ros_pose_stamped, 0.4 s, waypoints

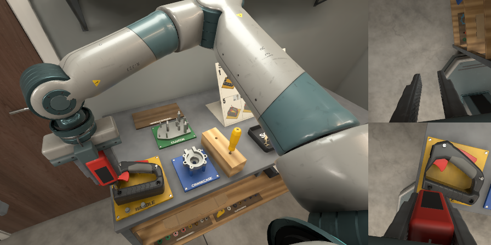R 416 61 187, 0 -1 -100, 5 -100 1, 42. L 441 328 163, 0 0 -100, -2 -100 0, 29. Base. Head -24 44. Camera 129 -31 595, 66 -29 -70, -41 -91 0
right_pose: {position: {x: 0.4158, y: 0.0606, z: 0.1874}, orientation: {x: 1.000, y: 0.025, z: 0.002, w: 0.005}}
right_gripper: {position: 0.0418}
left_pose: {position: {x: 0.4406, y: 0.3275, z: 0.1628}, orientation: {x: -1.000, y: 0.009, z: -0.002, w: 0.000}}
left_gripper: {position: 0.0293}
base: {forward: 0.0000, left: 0.0000, turn_left: 0.000}
head: {pan: -0.418, tilt: 0.769}

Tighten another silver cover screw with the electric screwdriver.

right_pose: {position: {x: 0.4157, y: 0.0613, z: 0.1800}, orientation: {x: 1.000, y: 0.022, z: -0.002, w: 0.001}}
right_gripper: {position: 0.0316}
left_pose: {position: {x: 0.4410, y: 0.3283, z: 0.1623}, orientation: {x: -1.000, y: 0.009, z: -0.002, w: 0.000}}
base: {forward: -0.0001, left: 0.0002, turn_left: 0.000}
